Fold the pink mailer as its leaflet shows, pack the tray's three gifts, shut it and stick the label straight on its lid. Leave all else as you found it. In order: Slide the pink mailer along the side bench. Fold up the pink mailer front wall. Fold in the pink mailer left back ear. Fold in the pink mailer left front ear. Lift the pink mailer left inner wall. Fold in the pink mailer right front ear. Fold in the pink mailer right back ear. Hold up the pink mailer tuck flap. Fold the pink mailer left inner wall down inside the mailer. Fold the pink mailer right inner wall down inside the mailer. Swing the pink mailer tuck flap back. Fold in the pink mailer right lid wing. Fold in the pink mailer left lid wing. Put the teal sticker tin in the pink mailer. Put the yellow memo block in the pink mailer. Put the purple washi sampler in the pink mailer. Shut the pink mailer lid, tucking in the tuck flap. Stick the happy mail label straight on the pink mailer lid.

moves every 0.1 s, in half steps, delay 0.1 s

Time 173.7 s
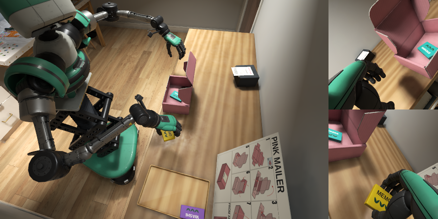C552 R493670357500600500593500536047t516513624i521575625m504575625r488575622l473577609e401637302 L509664481514599490419517556057t515489624i521417625m504417626r488417621l473415609e410619540

R458482601502472501500
R465484602502470501500
R478486603500470500500
R493490604500468500500
R506492607502468501500
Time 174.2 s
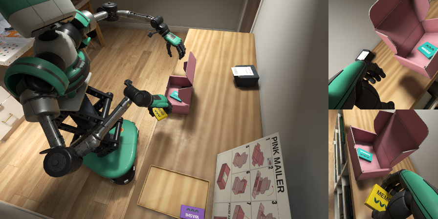C552 R485667380500600500583500556047t516513624i521575625m504575625r488575622l473577609e408642308 L509664480514599491419517556057t515489624i521417625m504417626r488417621l473415609e410619540

R511496597502472501500
R512496576500478500500
R508498546500486500500
R502498520
Rm500496499r500497499l500499500
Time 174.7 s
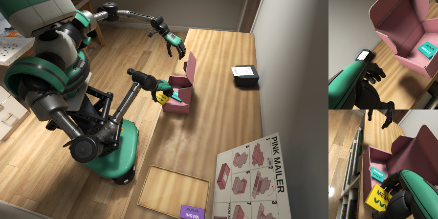C552 R487666401499600500568501573047t516513624i521575625m504575625r488575622l473577609e422647322 L509664481514599490419517556057t515489624i521417625m504417626r488417621l473415609e410619540

hold
hold
R511502520500496500500
R523504543500492500500
R539508573500486500500
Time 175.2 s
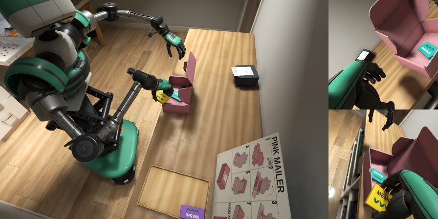C552 R487666402500600500568500574047t516513624i521575625m504575625r488574621l473576609e422647323 L509664480514599491419517556057t515489624i521417625m504417626r488417621l473415609e410619540

R550514589501484498500
R563524591501486498500
R569534581501492498500
R562554561501496498500
R548574541
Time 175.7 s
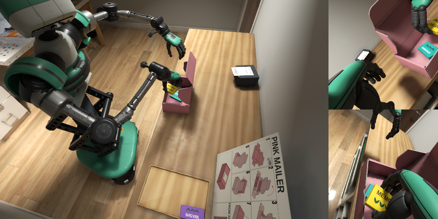C552 R501671422499600500559500581047t516513624i521575625m504575625r488574621l473576609e434647342 L509664481514599491419517556057t515489624i521417625m504417626r488417621l473415609e410619540

R528584519
R513578505
R505558499
R501534498
R500512500
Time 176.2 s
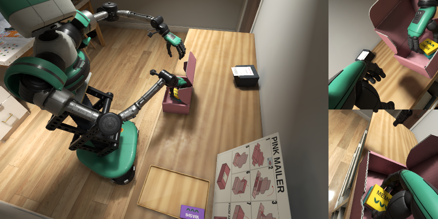C552 R508689427499600500559500581047t516513624i521575625m504575625r488574621l473576609e434651350 L509664480514599490419517556057t515489624i521417625m504417626r488417621l473415609e410619540

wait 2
Rt500511499i500493499m500497499r500499500l500499500
Rt500504500i500498500m500499500
Rt500499500i500501500m500501500r500501500l500501500
Rt500499500i500501500m500502500r500501500l500502500
Rt500498500i500502500m500502500r500502500l500503500
Rt500498500i500502500m500503500r500503500l500504500
Rt500495500i500508500m500507500r500508500l500508500
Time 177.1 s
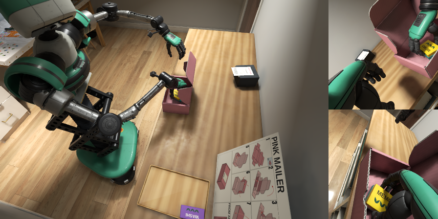C552 R508690427500600500559500581052t516510624i521577626m504577625r487576622l472578609e434652350 L509664481514599490419517556057t515489624i521417625m504417626r488417621l473415609e410619540

Ri500509500m500509500r500510500l500510500
Rt499498500
Rl501502500
R500496500r500502500l500501500
R498478499
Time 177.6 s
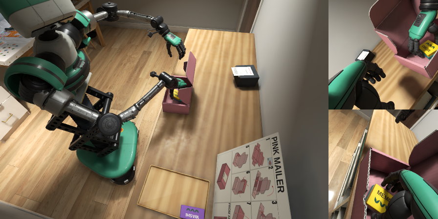C552 R508690427500600500559500581065t515507624i521586626m504586625r487586622l473588609e434652350 L509664481514599490419517556057t515489624i521417625m504417626r488417621l473415609e410619540

R496454500e510482490
R490426497
R481410489
R462416469
R446434450499502502500
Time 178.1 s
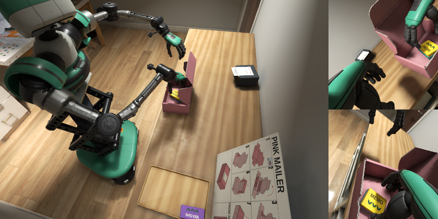C552 R504673425501600501559499581065t515507624i521586626m504586625r487587622l472589609e435647345 L509664481514599490419517556057t515489624i521417625m504417626r488417621l473415609e410619540

R434458430499506502500
R436470415499510502500
R442484404499516502500
R449490399499520502500
R461496395499526502500
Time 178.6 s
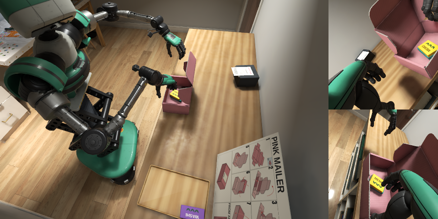C552 R490666407501600500566499576065t515507624i521586626m504586625r487587622l472589609e427647329 L509664480514599490419517556057t515489624i521417625m504417626r488417621l473415609e410619540

R471500389499528502500t500497500i500503500m500503500r500503500l500503499
R480504387499532502500t500492500i500509500m500509500r500509500l500507497
R489506387499532502500t500486500i500514500m500514500r500512500l500511496
R504508389501530503500t500484499i500515499m500517501r500513500l500513494
R517510390499526502500t500488498i500510498m500512500
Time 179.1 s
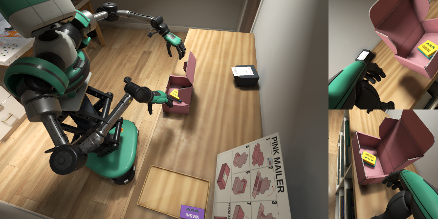C552 R485667380500600500582500557087t515496625i521598626m504597625r487597622l472598606e409643309 L509664480514599490419517556057t515489624i521417625m504417626r488417621l473415609e410619540

R529512390500524500500r500507500
R533512390500524500500r500505500
R533512390500524500500i500503499
R532512392497524501500
R534512393498524499500e481474485
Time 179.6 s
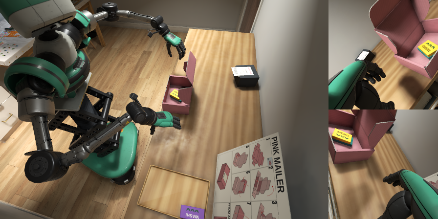C552 R492670352500600501592500538096t515488623i521602625m504606625r487607622l472604602e398636300 L509664481514599490419517556057t515489624i521417625m504417626r488417621l473415609e410619540

R534512393500524500500e486478488
R533512390500524500500
R532514392500524500500
R534512393498524499500
R534512393498524499500
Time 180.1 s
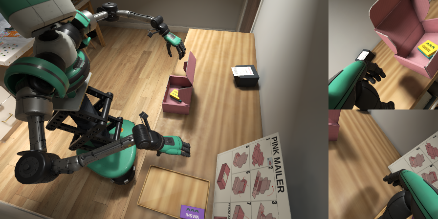C552 R500673325500600501598500518096t515488623i521604625m504606625r487607622l472604602e395631298 L509664481514599490419517556057t515489624i521417625m504417626r488417621l473415609e410619540

R534510393498524499500
R532510392498524499500
R532512392498524499500
R534512393498524499500
R534512393498524499500
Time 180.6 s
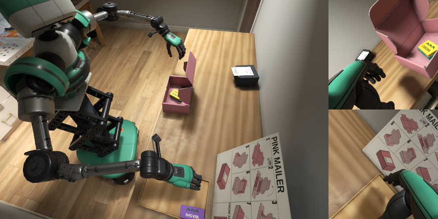C552 R508676298500600501600500498096t515487623i521604625m504606625r487607622l472604602e399633300 L509664481514599490419517556057t515489624i521417625m504417626r488417621l473415609e410619540

R534510397498522499500
R528508415498518499500
R521506439498514499500
R510504467
hold
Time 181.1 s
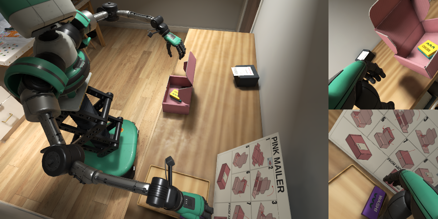C552 R515679277500600501598501482096t515487623i521604625m504606625r487607622l472604602e410634305 L509664480514599491419517556057t515489624i521417625m504417626r488417621l473415609e410619540

hold
hold
hold
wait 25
R503526499
R504552500
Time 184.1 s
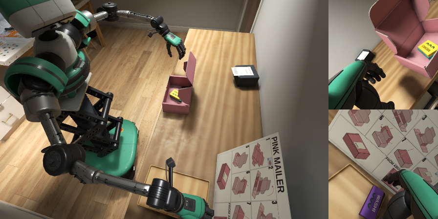C552 R515679276500600500598500482096t515487623i521604625m504606625r487607622l472604602e411634306 L509664481514599490419517556057t515489624i521417625m504417626r488417621l473415609e410619540

R504564500
R503550499
R500530500
R497514501
R489504503
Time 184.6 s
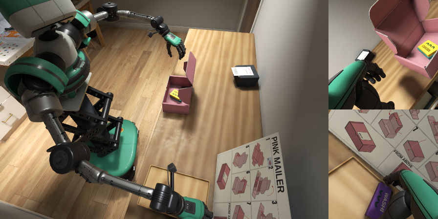C552 R516691276500600500598500482096t515487623i521604625m504606625r487607622l472605602e413638309 L509664480514599490419517556057t515489624i521417625m504417626r488417621l473415609e410619540

R479500509
R472500512
R470500513e459494474
R475500511
R482500508
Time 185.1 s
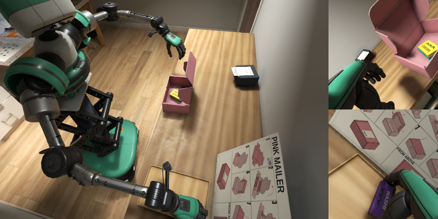C552 R511691278500600500598500482096t515487623i521604625m504606625r487607622l472605602e406638305 L509664481514599490419517556057t515489624i521417625m504417626r488417621l473415609e410619540

R494500503i500502499
R503500499
R505500499
hold
Ri500504498
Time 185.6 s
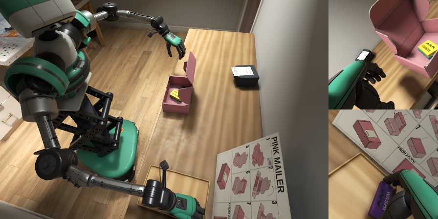C552 R509691279500600500598500482096t515487623i521603625m504606625r487607622l472605602e404638303 L509664481514599490419517556057t515489624i521417625m504417626r488417621l473415609e410619540

Ri500505498
hold
Ri500504499
Ri500502499
R500502500
R503506499
R505510499
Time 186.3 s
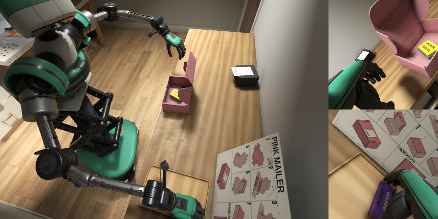C552 R509691279500600500598500482096t515487623i521605624m504606625r487607622l472605602e404638304 L509664480514599490419517556057t515489624i521417625m504417626r488417621l473415609e410619540

R504510500
R500512500
R498512499
R498512499
R500508500
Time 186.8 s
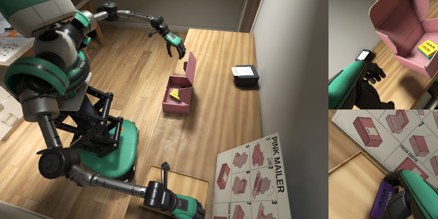C552 R510694279500600500598500482096t515487623i521606624m504606625r487607622l472605602e405639305 L509664481514599490419517556057t515489624i521417625m504417626r488417621l473415609e410619540

R500498500
R500498500
hold
hold
hold
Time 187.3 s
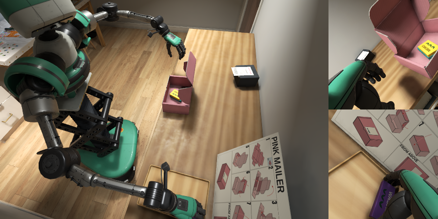C552 R510694279500600500598500482096t515487623i521606624m504607625r487607622l472605602e405639305 L509664481514599490419517556057t515489624i521417625m504417626r488417621l473415609e410619540

hold
Rt500511502i500498501m500495500r500495500l500497502
R500498500
R500498500499502502500m500494500
Rt500506500i500498501m500494500r500496500l500497502
R500498500500500500500t500502500i500493501m500494500r500496500l500496502
Rt500499500i500494500m500500501r500496500
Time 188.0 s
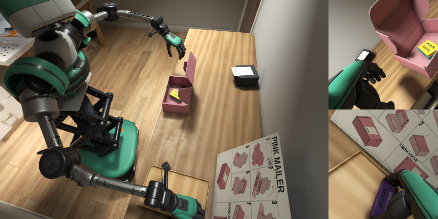C552 R510694279499600500598501481090t515498624i521604625m504601625r487602622l472601604e406639305 L509664481514599490419517556057t515489624i521417625m504417626r488417621l473415609e410619540

Rt500502500i500499500m500499500r500501500l500497501
Rt500510501i500503499m500499500r500499500
Rt500517501i500501500m500496500
Rt500518501i500494502m500495500r500498500
R499488502m500493500r500497501
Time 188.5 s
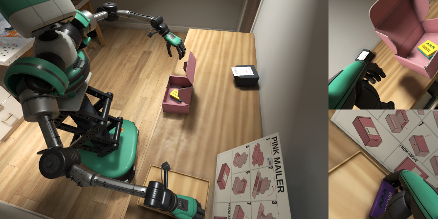C552 R510694279500600500598500481087t516500624i521602625m504600625r487601621l472596606e406639305 L509664481514599490419517556057t515489624i521417625m504417626r488417621l473415609e410619540

R499472502i500492502m500492500l500499501
R500450500
R500438500
R500442500t499517501r501498500
R500456500
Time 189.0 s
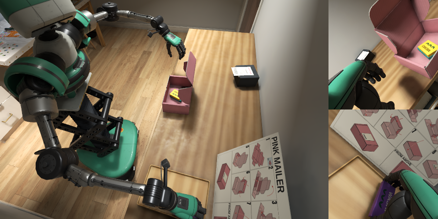C552 R510686279500600500598500481086t516499624i521601626m503600625r487600622l472596607e405636303 L509664480514599490419517556057t515489624i521417625m504417626r488417621l473415609e410619540

R500476500
hold
hold
hold
R494498522500496500500
R488494546500490500500
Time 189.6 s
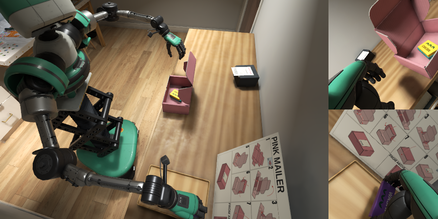C552 R510680279500600500598500481086t515499625i521601626m503600625r488600622l472596607e405634302 L509664480514599490419517556057t515489624i521417625m504417626r488417621l473415609e410619540

R480490576500484500500
R475486596500478500500
R470484609502476501500
R469484614502474501500
R470484612502474501500
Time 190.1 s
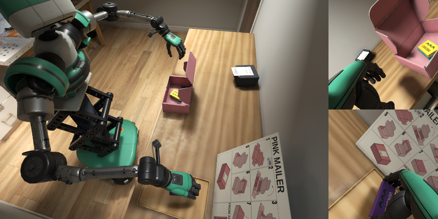C552 R505677300500600500600500497086t515499625i521601626m503600625r488600622l472595607e395632298 L509664481514599490419517556057t515489624i521417625m504417626r488417621l473415609e410619540

R470486612502474501500
R469484611502474501500e492486493
R469484614502476501500
R470484612500476500500i500495502m501492501r500497501
R470486612502474501500
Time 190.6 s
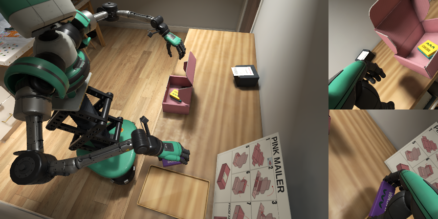C552 R498674325500600500599500517086t515499625i521601626m503600625r488600622l472595607e393630297 L509664480514599490419517556057t515489624i521417625m504417626r488417621l473415609e410619540

R471484610502474501500
R471484610502474501500
R471484610500476500500m501493500r500499500
R470484612500476500500
R470482612500474500500
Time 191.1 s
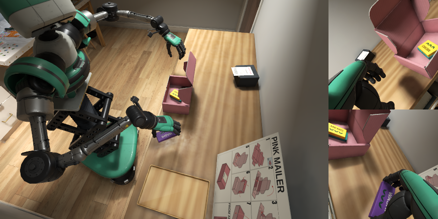C552 R491670353500600500593501538087t515499625i521601626m504599626r488600622l472595607e397635300 L509664480514599491419517556057t515489624i521417625m504417626r488417621l473415609e410619540

R472484613502474501500
R479486613502474501500
R488488613502472501500
R503492612500468500500
R511496610500468500500
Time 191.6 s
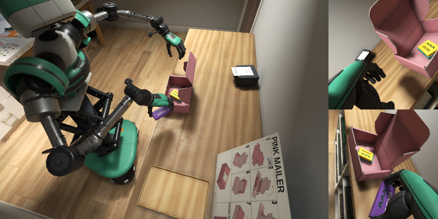C552 R485667381500600500582501557087t515499625i521601626m504599626r488600622l472595607e409643309 L509664480514599491419517556057t515489624i521417625m504417626r488417621l473415609e410619540

R513496590501474498500
R511496566503480499500
R505496535
R502498513500496500500
hold
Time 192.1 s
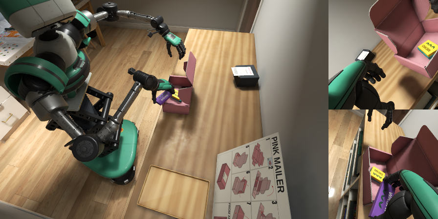C552 R488666401499600500569500573087t515499625i521601626m504599626r488600622l472595607e422647322 L509664481514599490419517556057t515489624i521417625m504417626r488417621l473415609e410619540

hold
hold
R508502518500496500500
R521504540500492500500
R535508568500486500500
R548512585501484498500
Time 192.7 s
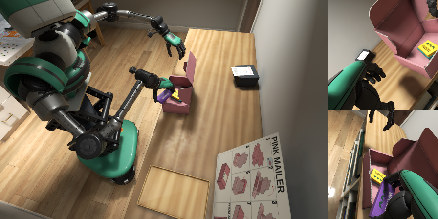C552 R490666406499600499566501575087t515499625i521601626m504599626r488600622l472595607e427648329 L509664480514599491419517556057t515489624i521417625m504417626r488417621l473415609e410619540

R559520589501486498500
R566530582501492498500
R560546564
R548562548t501517500i499495501r500498500
R529570526501500498500
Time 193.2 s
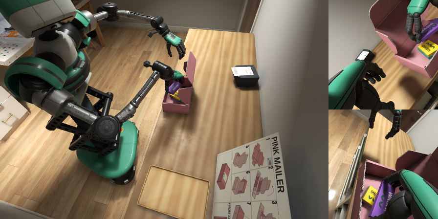C552 R503673424499600500559501581087t515499625i521601626m504599626r488600622l472595607e435647345 L509664481514599491419517556057t515489624i521417625m504417626r488417621l473415609e410619540

R515568511
R503550502
R500530500
R498512499
hold
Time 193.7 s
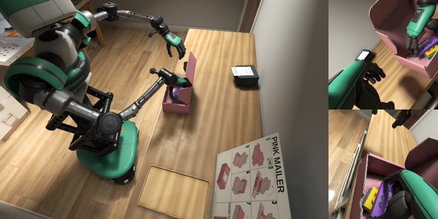C552 R507687428500600500559500581087t516498624i521601626m504599626r487600622l472595607e435650350 L509664480514599490419517556057t515489624i521417625m504417626r488417621l473415609e410619540

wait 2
Rt500509501i500498501m500497500
Rt499500500i500501500m500500501r500501500
Rt500499500m500501500l500501500
Rt500499500i500502499m500502500r500502500l500502499
Rt500498500i500502499m500502500r500503500l500503499
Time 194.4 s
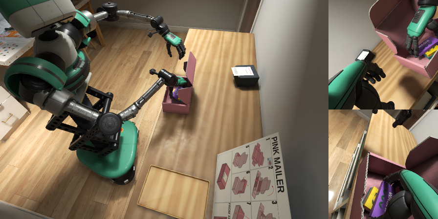C552 R507687428500600500559500581090t515497624i521602625m504600626r487600622l472596607e434651350 L509664481514599490419517556057t515489624i521417625m504417626r488417621l473415609e410619540

Rt500498500i500503499m500503500r500503500l500504498
Rt500491499i500510496m500505500r500506500l500507496
Ri500513494m500503500r500503500l500506497
Rt500495499i500508496
Ri500502498
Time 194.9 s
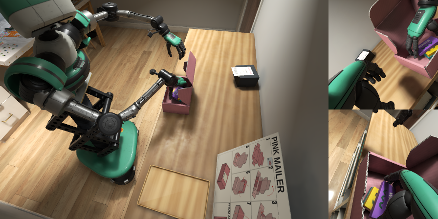C552 R507687428500600500559500581096t515488623i521608623m504605626r487606622l472602603e434651350 L509664481514599490419517556057t515489624i521417625m504417626r488417621l473415609e410619540

R500486500t500501500i501498500
R498464499i501498501e508484493
R492440493i501499501e512478484
R480422482
R464424463i500499500
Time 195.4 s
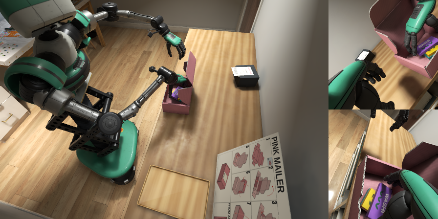C552 R507681428500600500559500581096t515488623i521606624m504605626r487606622l472604603e436648349 L509664481514599490419517556057t515489624i521417625m504417626r488417621l473415609e410619540

R442436444500502500500
R433458424499506502500
R434474409499512502500
R443484398501518503500
R451492393501524503500
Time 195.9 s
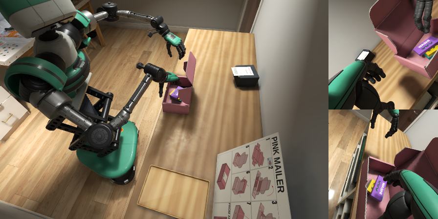C552 R494667413501600500562500578096t515488623i521605624m504605626r487606622l472604603e429647332 L509664481514599490419517556057t515489624i521417625m504417626r488417621l473415609e410619540

R461496390499528502500
R471500386499532502500
R479502396499530502500
R486504416499524502500
R491502447499516502500
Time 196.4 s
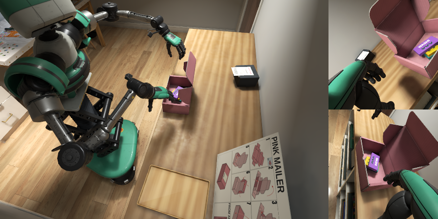C552 R485666386501600500579499561096t515488623i521605624m504605626r487606622l472604603e412645312 L509664481514599490419517556057t515489624i521417625m504417626r488417621l473415609e410620540

hold
R500500496
hold
R500500500
R498500499
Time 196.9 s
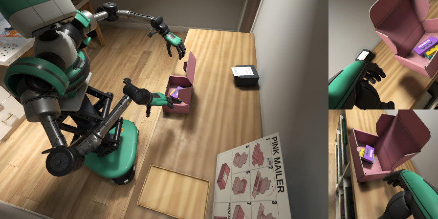C552 R484667379500600500583500556096t515488623i521605624m504605626r487606622l472604603e407643308 L509664481514599490419517556057t515489624i521417625m504417626r488417621l473415609e410620540

R498500492508504502500
R498502483515508506500
R498506471523512508500
R498508464531516511500
R496508459535518511500
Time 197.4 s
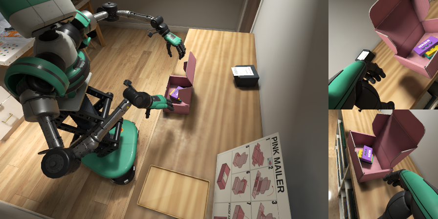C552 R484667377497600509586498552096t515488623i521605624m504605626r487606622l472604603e404642305 L509664481514599490419517556057t515489624i521417625m504417626r488417621l473415609e410619540

R496508459537518512500
R495508460535518511500
R495508460534518513500
R495510460534518513500
R495510460536518514500
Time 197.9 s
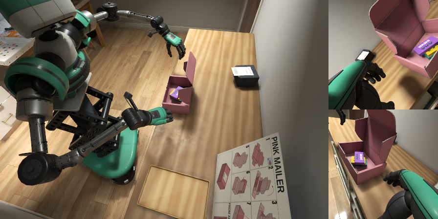C552 R482669368491592539593493537096t515488623i521605624m504605626r487606622l472604603e391637299 L509664481514599490419517556057t515489624i521417625m504417626r488417621l473415609e410620540

R495510460537518512500
R495510460535518511500
R493512459534518513500
R494512462536518514500
R494512462536518514500
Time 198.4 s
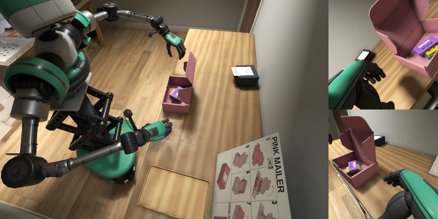C552 R481671359491574566598495520096t515488623i521605624m504605626r487606622l472604603e381636297 L509664481514599490419517556057t515489624i521417625m504417626r488417621l473415609e410620540

R493512464535518511500
R493512464535518511500
R493512464534518513500
R493510464536518514500
R493510464536518514500e477530519
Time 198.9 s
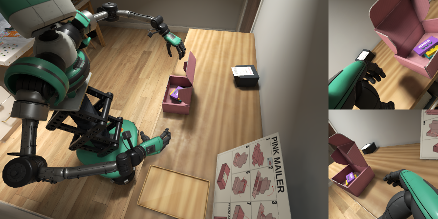C552 R480673350496549587600501503096t515488623i521605624m504605626r487606622l472604603e373645301 L509664481514599490419517556057t515489624i521417625m504417626r488417621l473415609e410620540

R493512464535516511500e479528520
R492512466533516510500
R494510471529514510500
R496508479521510507500
R499504490511506504500
